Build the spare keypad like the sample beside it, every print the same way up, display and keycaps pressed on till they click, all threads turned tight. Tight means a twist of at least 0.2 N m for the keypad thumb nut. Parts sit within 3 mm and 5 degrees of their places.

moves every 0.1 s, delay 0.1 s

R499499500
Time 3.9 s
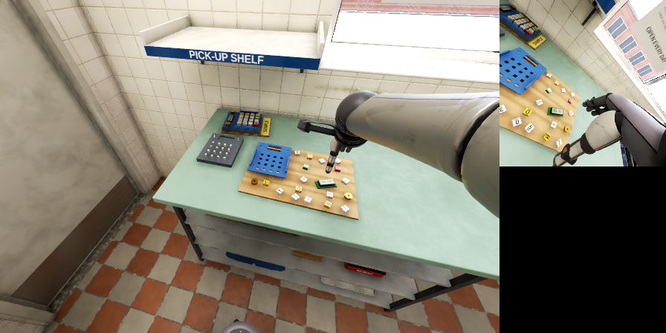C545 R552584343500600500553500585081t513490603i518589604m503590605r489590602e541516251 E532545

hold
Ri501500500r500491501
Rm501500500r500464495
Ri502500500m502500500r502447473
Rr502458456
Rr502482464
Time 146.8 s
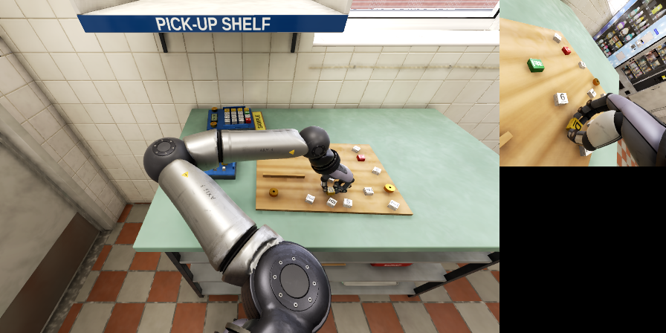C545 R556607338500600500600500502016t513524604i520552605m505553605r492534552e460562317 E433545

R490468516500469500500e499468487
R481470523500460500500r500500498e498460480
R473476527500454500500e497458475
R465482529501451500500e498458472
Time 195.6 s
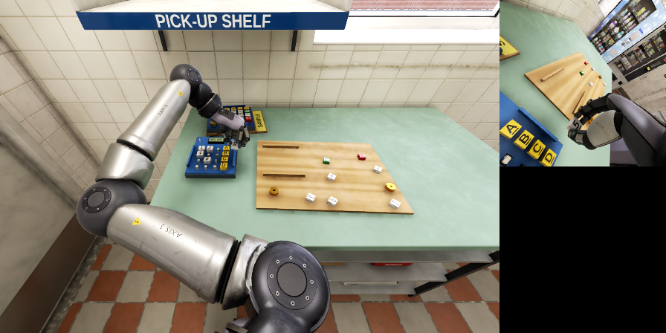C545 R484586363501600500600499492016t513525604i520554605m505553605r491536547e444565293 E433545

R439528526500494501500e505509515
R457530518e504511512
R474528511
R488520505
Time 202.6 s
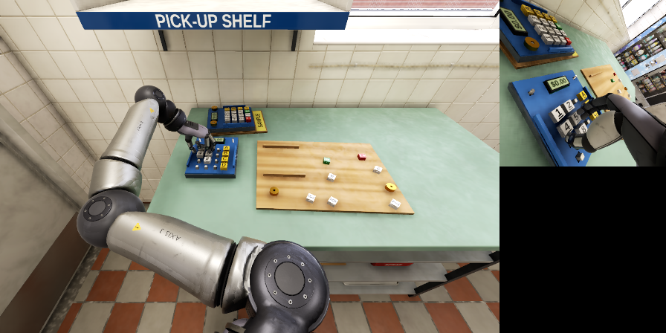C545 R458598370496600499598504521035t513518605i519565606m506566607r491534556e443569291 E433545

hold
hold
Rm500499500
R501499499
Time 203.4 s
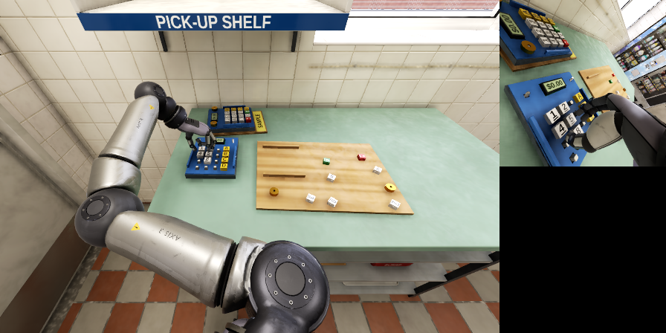C545 R461596370496600499598504522031t513518605i520562606m505561605r491534556e443568289 E433545

R571494482501491500500e496497485
R582496480501490499500e498493490
R588498478501489499500e500489495
R591499477500489498500e504483504
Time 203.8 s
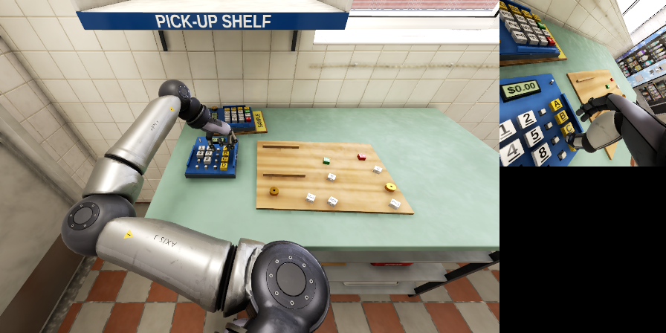C545 R479594366496600499595504530031t513518605i520562606m505561605r491534556e442566286 E433545

R592499476500489498500e508476511
R592500475500489498500e513471519
R592500474500489498500e519464525
R591500472500489498500e527457531
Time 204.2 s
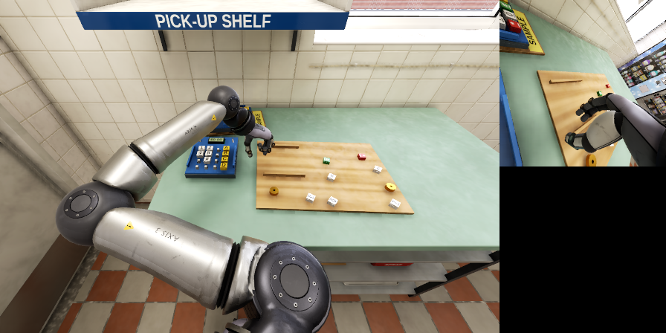C545 R510593359497600499591503542031t513518605i520562606m505561605r491534556e445557291 E433545

R591500471501490498500e537448533
R590499469501490498500e549442534
R589500467500490498500e562438532
R588500464500490498500e574437527
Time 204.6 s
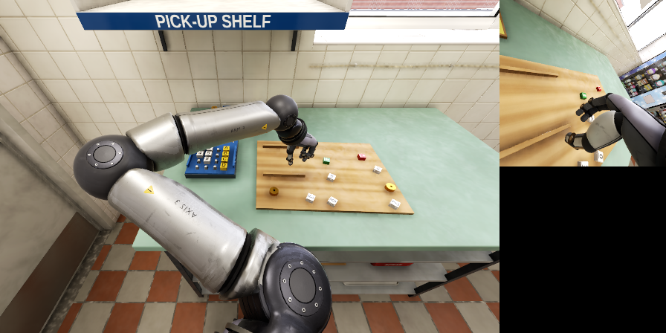C545 R538593351498600500585502552031t513518605i520562606m505561605r491534556e459539301 E433545

R588501462500490499500e584440521
R587501460500490499500e592447514
R586502460500489498500e596456508
R584503459499489498500e596468504
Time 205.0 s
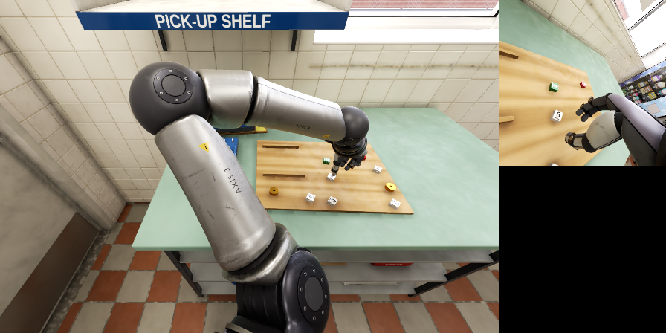C545 R565593340498600501579501561031t513518605i520562606m505561605r491534556e485522307 E433545

R578506462499489498500e586487510
R568510466499490498500e573506520
R549515475e552518525
R531517485500495498500e535522525
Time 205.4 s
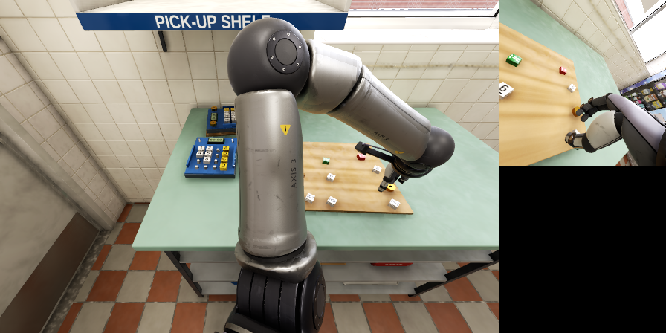C545 R587594330499600500573501568031t513518605i520562606m505561605r491534556e505518309 E433545

R515513492e519517518
hold
hold
R499500499500500500500
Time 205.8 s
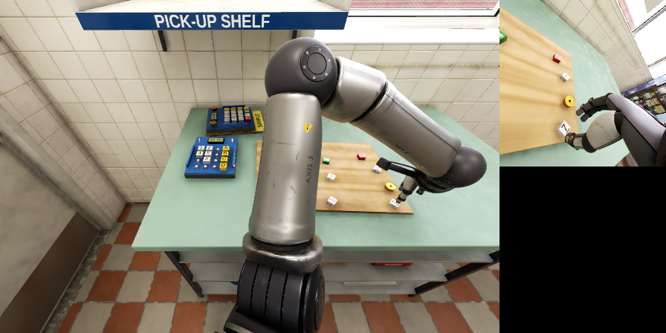C545 R595599326500600500570500572031t513518605i520562606m505561605r491534556e514524316 E433545

R499500500
hold
R499501500
R499508500e502507507
R499516500500501500500e503514514
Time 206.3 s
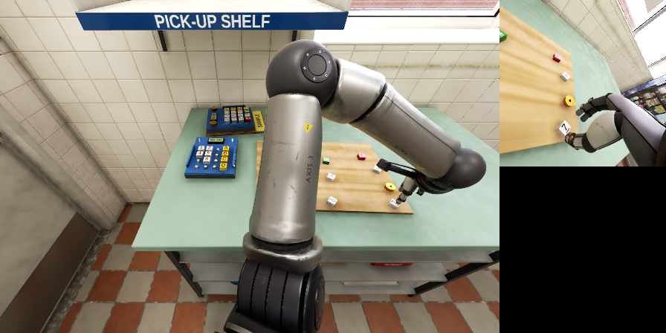C545 R595599327500600500570500572031t513518605i520562606m505561605r491534556e514524316 E433545

R499521500e503521519
R499522499e503523520
R499516499e503518515
hold
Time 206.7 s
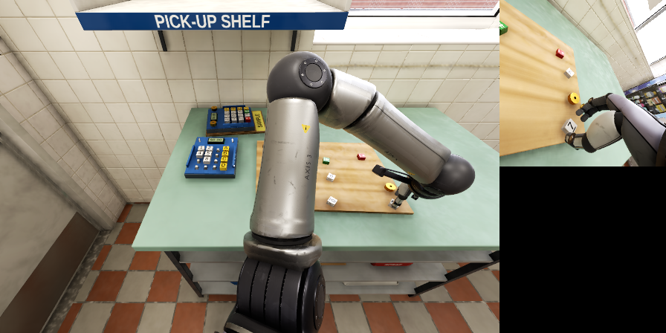C545 R595606327500600500570500571031t513518605i520562606m505561605r491534556e515531322 E433545

R499503499
hold
hold
hold
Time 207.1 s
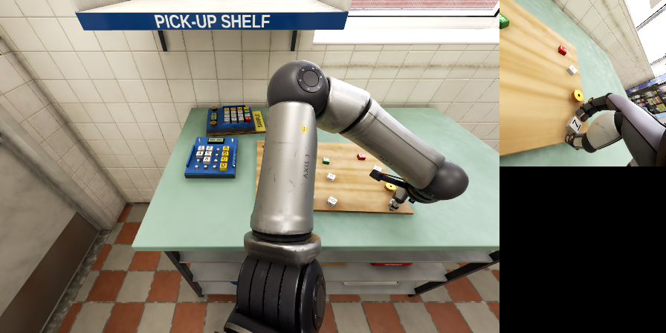C545 R595607327500600500570500571031t513518605i520562606m505561605r491534556e515532323 E433545

hold
hold
R498499500
hold
hold
R499499500
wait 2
Rt500506500i500494500m500495500
hold
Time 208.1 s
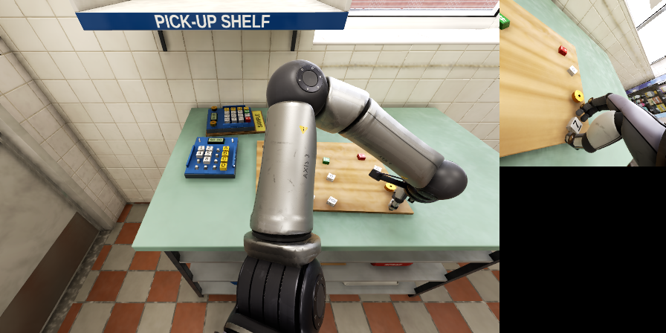C545 R595607327500600500570500571031t513518605i520561606m505561605r491534556e515532323 E433545

Rt500506500i500494500m500495500
Rt500505500i500495500m500495500
Rt500504499i500497499m500498499r500500499
Rt500509497i499495498m500496498r500500498
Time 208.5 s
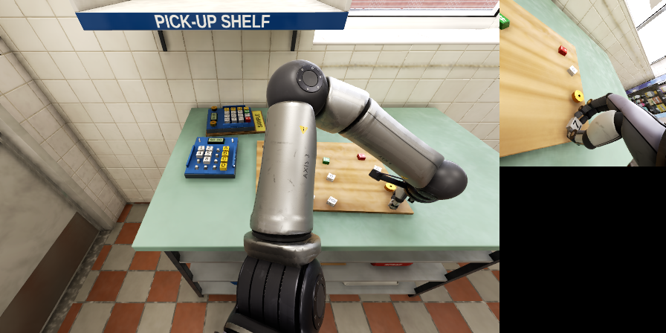C545 R595607327500600500570500571018t513524605i520554606m505555606r491534556e515532323 E433545

Rt501512496i499494498m500495498
Rr500500498
R499494500t501510497r500500498e497502502
R499484500500501500500r500500498e492506505
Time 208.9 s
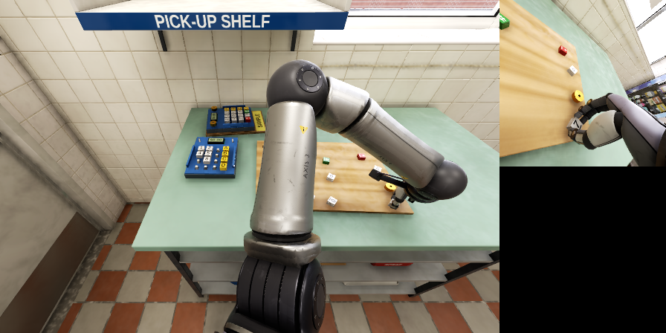C545 R595607327500600500570500571016t513526604i520554605m505554605r491534554e515532323 E433545

R493472504500503500500r500500498e479504505
R482460510500506500500e463500501
R465460521500509500500r500500498e443496494
R445468533500512500500e424499488
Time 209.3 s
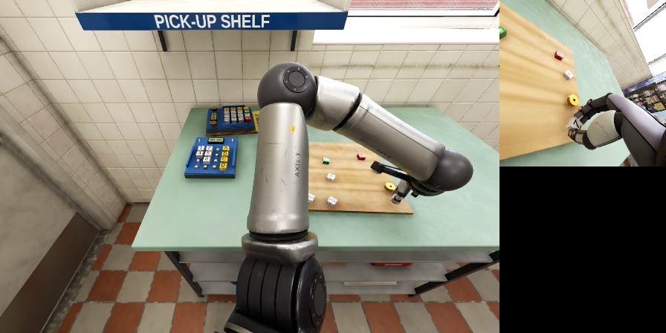C545 R592599328500600500573500568016t513526604i520554605m505554605r491534551e505532323 E433545

R430481543500513500500r500501498e412510485
R422490550500514500500e408523483
R419496552500514500500r500501498e412537482
R418499552500514500500e420547480
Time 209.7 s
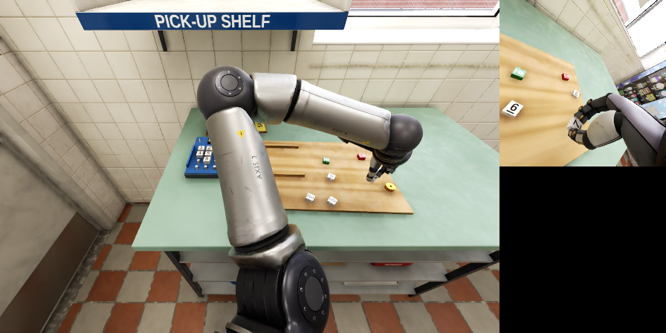C545 R572592342500600500582500558016t513526604i520554605m505554605r491535549e479537318 E433545

R417501550500513500500e429553478
R416502546500513500500e439555475
R414502541500513500500e449554473
R413501535501514500500e458550471
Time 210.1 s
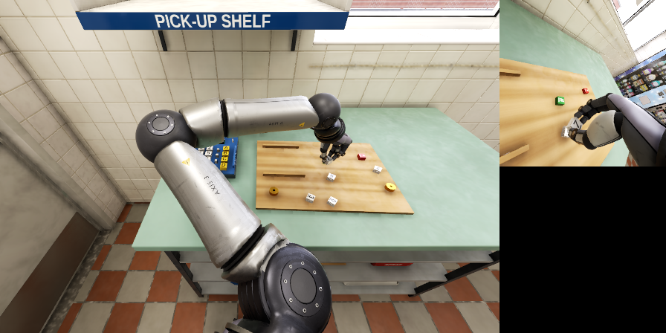C545 R550592355500600500588500548016t513526604i520554605m505554605r491536548e462549313 E433545

R412500529501514500500e465545470
R411500522501514501500e472537470
R410500515500514501500e477530470
R409500509500515501500e482524472
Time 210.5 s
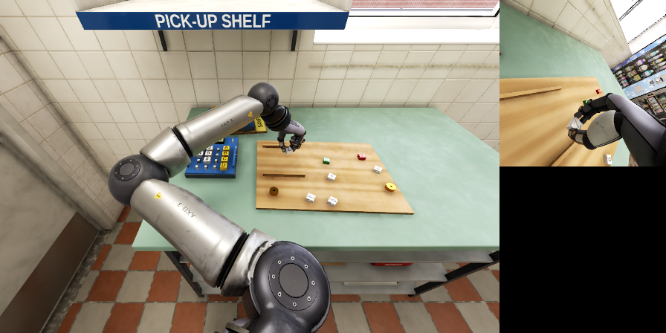C545 R520593366501600500594500533016t513526604i520554605m505554605r491536548e448566301 E433545

R408500503500515500500e485519473
R407499499501515500500e488514476
R407499496501515500500e491510481
R408499495500515501500e496506489
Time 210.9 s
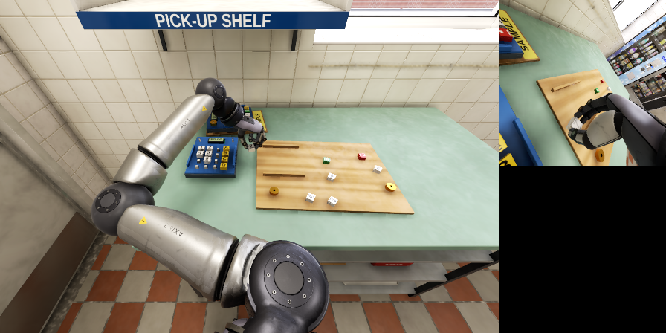C545 R491593368501600500598499518016t513526604i520554605m505554605r491536548e444572293 E433545

R413502495500515501500
R421507495500514501500e500496500
R438511495500511500500e501490499
R458516495500508501500e500490499
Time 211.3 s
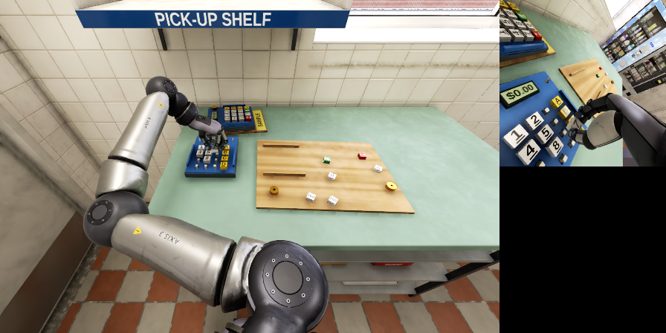C545 R465594366501600500600499503016t513526604i520554605m505554605r491536548e444571292 E433545

R477516496
R490510497
R496505498
hold
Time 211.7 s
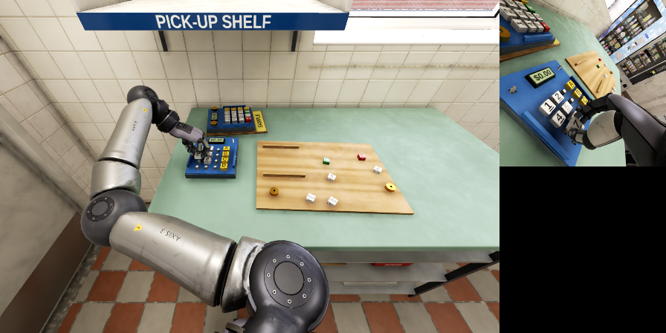C545 R457599365500600500600500497016t513526604i520554605m505554605r491536548e443571292 E433545

R500500499
hold
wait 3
R502499499
hold
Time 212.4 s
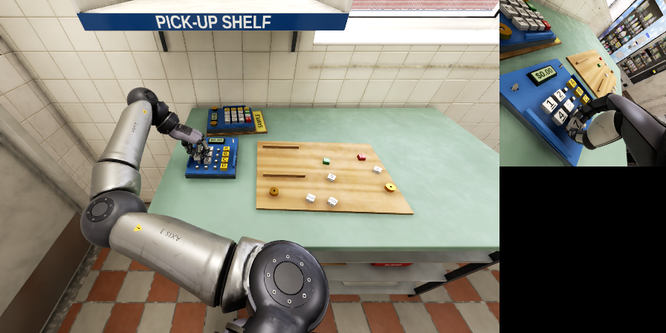C545 R456599365500600500600500497016t513526604i520554605m505554605r491536548e443571291 E433545

hold
hold
hold
R500501498501501500500
R500503498
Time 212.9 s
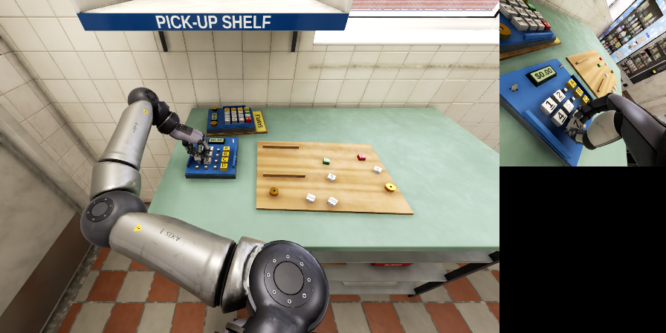C545 R457600365500600500600500497016t513526604i520554605m505554605r491536548e443571291 E433545

R500505498500502500500
R500506498500501500500t502509498m500494498r500501499
R500506499
R500505499
